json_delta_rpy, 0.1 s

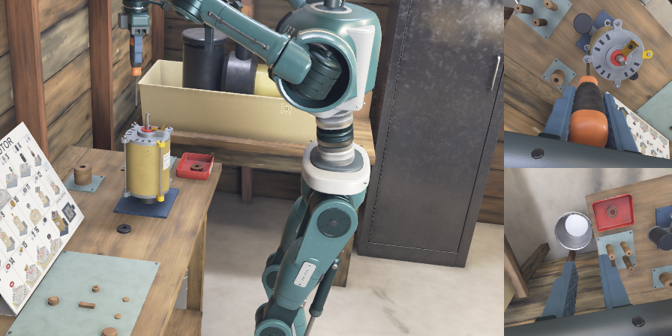R 374 -311 384, 0 -1 -100, 0 100 -1, 25. L 527 -51 410, 0 0 -100, -46 89 0, 29. Base. Camera 61 1607 921, 7 -90 -43, -99 -11 7

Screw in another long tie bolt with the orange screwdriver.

{"left": {"position": {"x": 1.0, "y": -0.2, "z": -2.1}, "rotation": {"roll": 0.0, "pitch": 0.1, "yaw": 12.1}, "grip": 0.01}}
